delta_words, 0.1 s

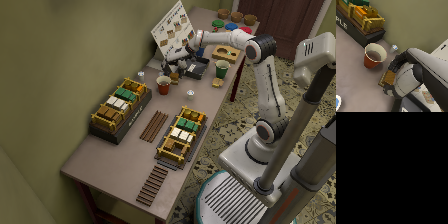R 55 1122 1295, 0 100 0, -96 0 27, 57, tips 21 27 176, 34 106 178, 9 106 178, -14 57 94, -30 55 85. Base. Camera 1188, 1 75 67, 100 -1 0

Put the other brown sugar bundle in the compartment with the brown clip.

R close 9t500505500i500495500m500496500r500500500l501500500 B500500500
